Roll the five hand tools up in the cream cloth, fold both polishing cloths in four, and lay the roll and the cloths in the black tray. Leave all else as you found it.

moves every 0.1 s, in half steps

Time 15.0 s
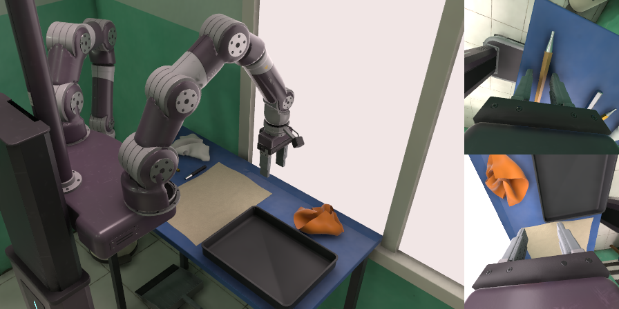C535 R533713531500600500432500427060e498604502 L401765580500600500557500582036e404639595

L499498498
hold
hold
hold
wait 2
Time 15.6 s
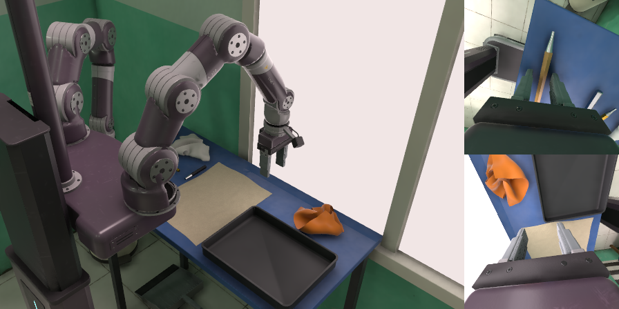C535 R533713531500600500432500427060e498604502 L401765580500600500557500582036e404639595

L500498500500500500491
L501498502501500502482
hold
L500498500
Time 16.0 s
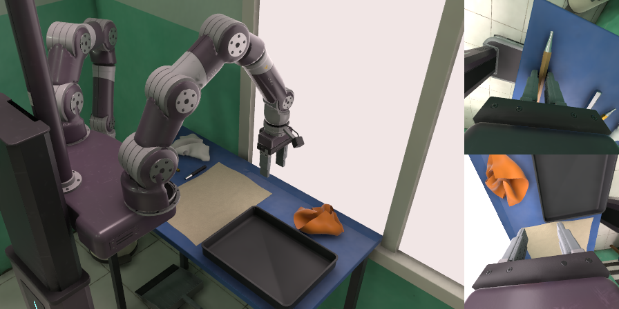C535 R533713531500600500432500427060e498604502 L401765580500600500557500582018e405639594

hold
hold
L499498498500502500482
hold
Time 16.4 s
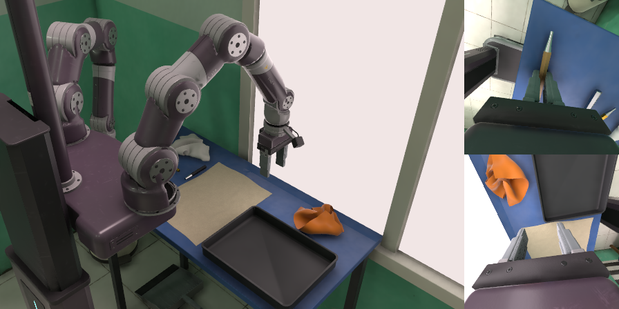C535 R533713531500600500432500427060e498604502 L401764581499600500557500582013e405639594

hold
hold
L500486497
L502470499
L502446499499498498500
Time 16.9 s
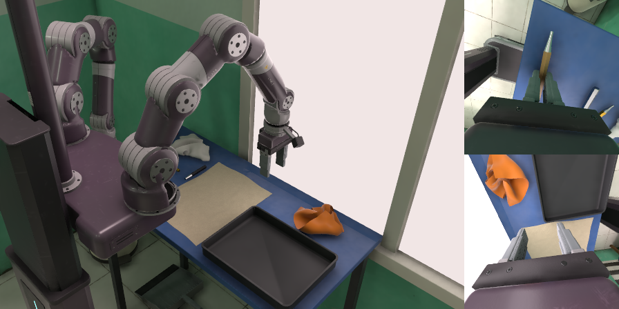C535 R533713531500600500432500427060e498604502 L401761581500600501557500582013e405636593

L508430497
L529432492
L555444490500502500500
L576466486499504498500
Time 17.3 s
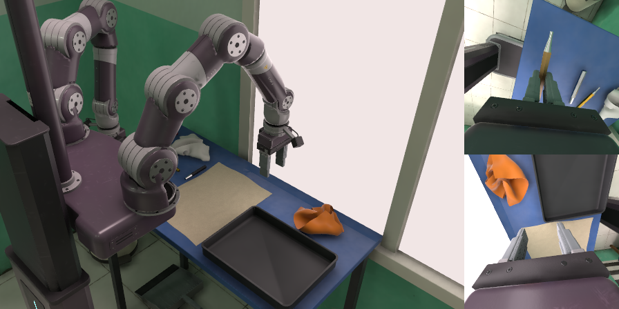C535 R533713531500600500432500427060e498604502 L408748579500600501557500582013e410621585

L586486486499504498500
L589496487499504498500
L589498484498504497500
L589498484498504497500
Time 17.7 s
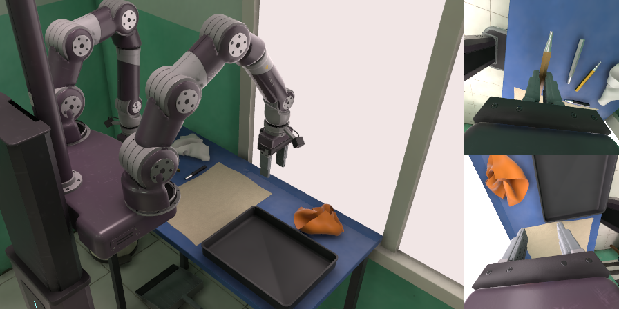C535 R533713531500600500432500427060e498604502 L427746576500600500560500580013e426619575

L587500485499504498500
Re500502500 L589500487500504497500e562504472
Re499502498 L586500486500504497500e572502485
L573502486
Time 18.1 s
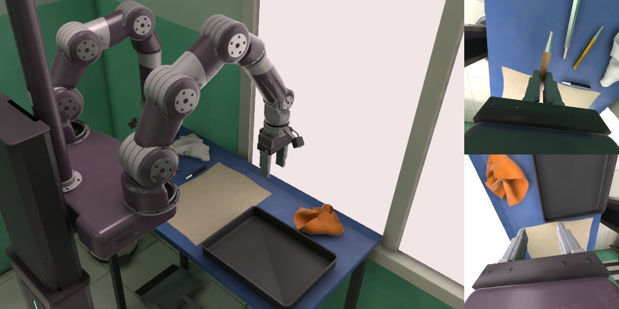C535 R533713531500600500432500427060e498604501 L446745573500600500562500578013e439619569

L560502489500504500500
L553502489
L563500486
L580500486500504497500
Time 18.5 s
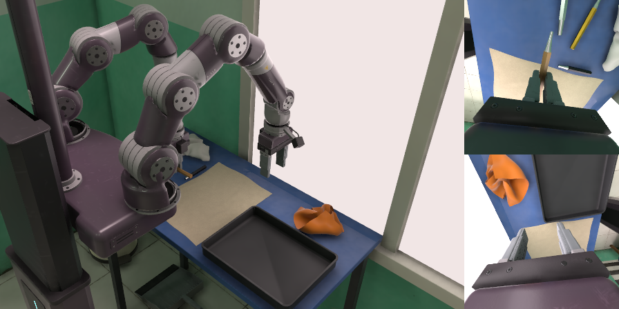C535 R533713531500600500432500427060e498604501 L460746571499600500563500577013e447620564

L587498485
L589498484499504498500
L589498484499504498500
L587500485499504498500
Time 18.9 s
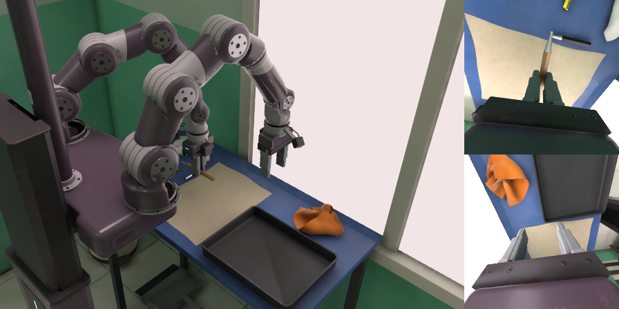C535 R533713531500600500432500427060e498604501 L479746568499600500566500575013e454624558

L584510488500504497500
L579524487500504497500
L554548491
L528566496
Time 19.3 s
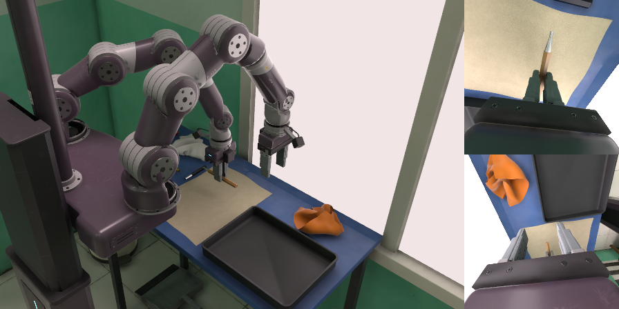C535 R533713531500600500432500427060e498604501 L496752565499600500568500574013e460635555

L507560499
L498540501
L496520501
hold
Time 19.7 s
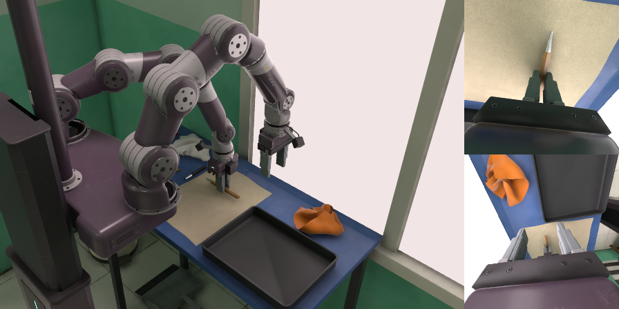C535 R533713531499600500432500427060e498604501 L497762565500600500568500574013e463644555

L497500500
hold
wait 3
L496498501
hold
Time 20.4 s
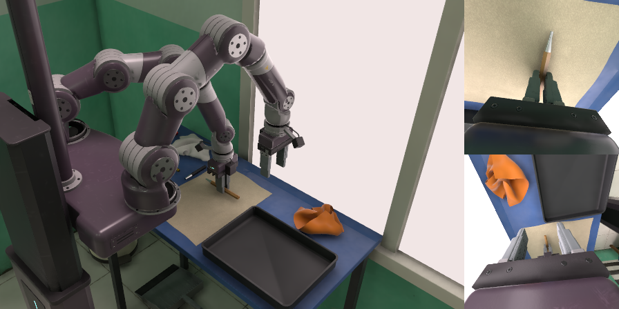C535 R533713531499600500432500427060e498604501 L497762565500600500568500574013e463644555

hold
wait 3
L497500500
L497502500500502500500
L499504498
